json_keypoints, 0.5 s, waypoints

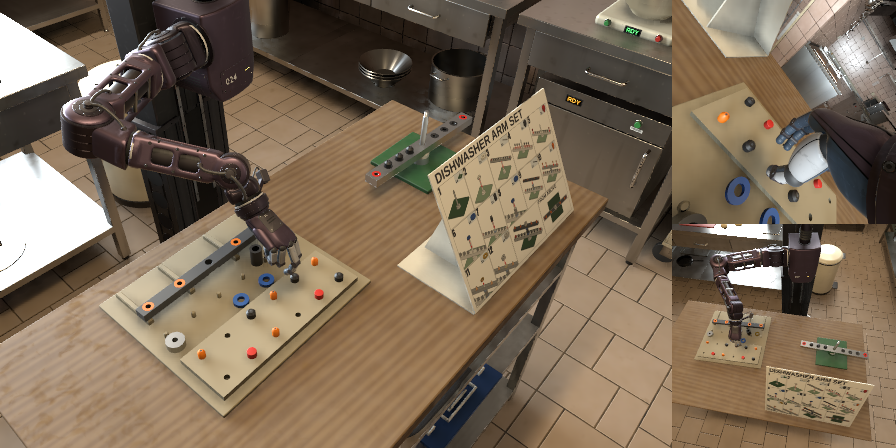R 500 -380 83, 3 -11 -99, 100 -4 4, 29, tips 12 19 105, 20 60 105, 5 60 105, -8 34 55, -18 32 50. Base. Camera 981 -1005 913, -37 64 -68, 86 51 1
{"arm": {"points": [495.9, -366.2, 202.6, 475.2, -378.7, 82.6, 523.9, -380.7, 84.3], "thumb": [12.4, 18.8, 104.5], "index": [20.2, 60.1, 105.0], "middle": [4.8, 60.3, 105.2], "ring": [-8.0, 33.6, 55.3], "little": [-17.8, 32.5, 49.9]}, "base": [0.0, 0.0, 0.000]}

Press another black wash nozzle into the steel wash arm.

{"arm": {"points": [488.2, -454.1, 171.5, 467.5, -469.2, 51.8, 516.2, -471.6, 53.6], "thumb": [12.5, 18.8, 104.5], "middle": [4.7, 61.0, 105.3], "ring": [-8.0, 33.6, 55.4], "little": [-17.5, 32.5, 49.2]}, "base": [0.0, 0.1, -0.001]}
